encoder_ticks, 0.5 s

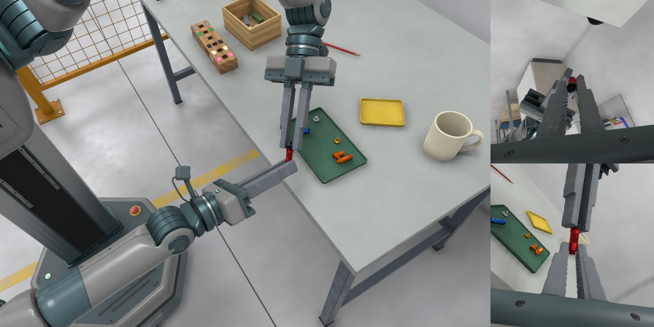R joints 62 -9 -84 75 -132 7 -27, 558 448 151, 16 98 -9, 78 -7 63, 12. L joints 140 31 140 104 -117 -66 -166, 536 479 182, 44 -62 -64, 88 43 19, 15. Torso joints 707. Camera 845 144 771, -47 33 -82, 67 74 -8
2755,1944,1089,2905,549,2129,1745,12,3644,2396,3638,3228,718,1297,157,15,707

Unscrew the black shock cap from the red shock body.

2755,1944,1089,2905,550,2131,1745,0,3614,2366,3613,3224,750,1253,400,0,707
